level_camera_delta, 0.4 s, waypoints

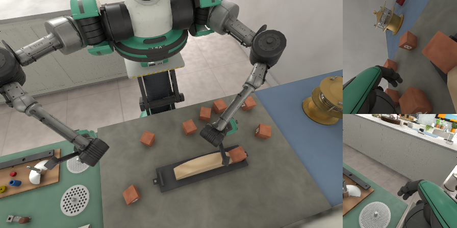R -361 619 204, -39 91 -12, -49 -10 86, 77, tips 15 1 124, 24 93 126, 6 93 125, -10 40 66, -21 39 60. L 220 680 319, -6 91 41, -93 9 -35, 70, tips 15 -4 124, 24 -90 126, 6 -89 126, -10 -40 66, -22 -39 60. Base. Camera 759, -1 86 51, 100 1 0

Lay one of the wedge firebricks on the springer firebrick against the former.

R501500499500500499501t500500500i500500500m500500500r500500502l500501501 L497542508499499500489t499494500i500506500m500508500r500500500l500500500 B500500500
